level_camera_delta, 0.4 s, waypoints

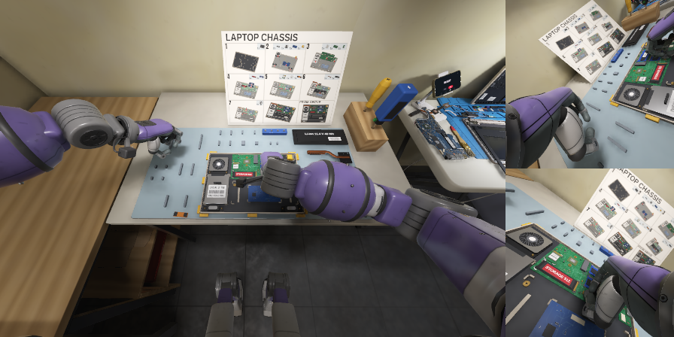R 43 497 260, 0 100 1, 4 0 100, 0, tips 18 37 105, 19 55 106, 6 43 74, -10 40 66. L -250 427 313, 0 100 0, -50 0 -87, 5, tips 18 -32 106, 18 -62 108, 7 -43 74, -10 -40 66. Base. Head 0 60. Camera 511, 0 87 50, 100 0 0

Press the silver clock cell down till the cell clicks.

R500512499500500500500t501509496i502491496m500500495r500500495 L500500500500500500499t500500500i500500500m500500500r500501499 B500500500 E500500
